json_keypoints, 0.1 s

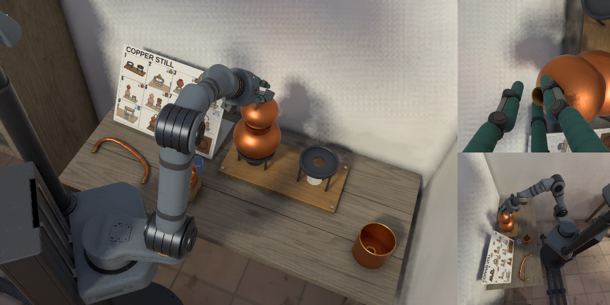R 578 324 1070, 60 39 -69, 15 -91 -38, 30. Base. Camera 171 -600 2121, 18 57 -80, 95 -30 1
{"arm": {"points": [505.2, 277.1, 1153.1, 573.8, 346.8, 1079.4, 581.4, 301.7, 1060.4]}, "base": [0.0, 0.0, 0.000]}

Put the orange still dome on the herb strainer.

{"arm": {"points": [504.6, 276.7, 1143.4, 574.0, 341.6, 1067.5, 580.0, 305.4, 1052.3]}}
